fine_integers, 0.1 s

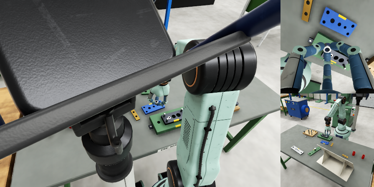R 353 -70 132, 7 2 -100, 2 -100 -2, 15, tips 0 -15 146, 13 8 146, -13 8 146. Base. Camera -119 211 759, 64 -25 -73, -33 -94 3
35349,-7021,13207,-31177,-304,-1110,1505,0,-1541,14632,1345,801,14609,-1342,778,14620,0,0,0

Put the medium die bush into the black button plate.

32345,-11322,12198,-31153,366,-1754,62,0,-469,14136,245,2,14009,-40,46,13832,-3,9,0
